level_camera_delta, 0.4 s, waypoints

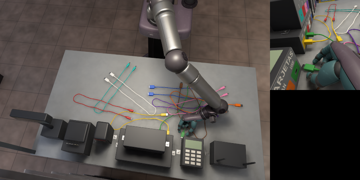R 190 1137 239, -30 70 -64, -92 -5 38, 15, tips 17 26 125, 15 68 126, 6 44 74, -10 40 66, -21 39 59. Base. Camera 1950, -6 91 40, 100 7 0

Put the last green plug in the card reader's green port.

R499502500500500500485t498507500i501488500m500500500r500500500l500500500 B500500500
